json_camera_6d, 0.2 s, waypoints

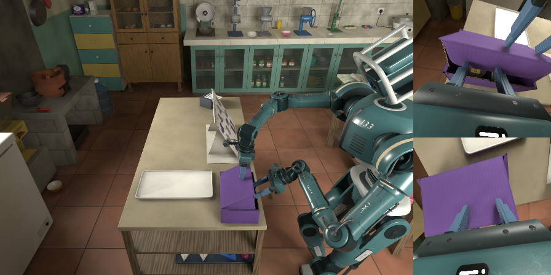R 156 150 1259, -7 83 56, 4 -56 83, 60. L 214 227 1214, -81 47 35, 4 -54 84, 56. Base. Camera 980, -1 -83 -55
{"right": {"position": [0.156, 0.150, 1.259], "rotation": [-0.997, -0.076, -0.005, 0.038, -0.560, 0.828], "gripper": 0.060}, "left": {"position": [0.214, 0.227, 1.214], "rotation": [-0.585, -0.692, -0.422, 0.039, -0.544, 0.838], "gripper": 0.056}, "base": [0.000, 0.000, 0.000]}

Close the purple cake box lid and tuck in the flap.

{"right": {"position": [0.164, 0.162, 1.267], "rotation": [-0.997, -0.071, -0.005, 0.036, -0.563, 0.826], "gripper": 0.060}, "left": {"position": [0.219, 0.236, 1.219], "rotation": [-0.585, -0.692, -0.422, 0.042, -0.545, 0.837], "gripper": 0.056}, "base": [0.000, 0.000, 0.000]}
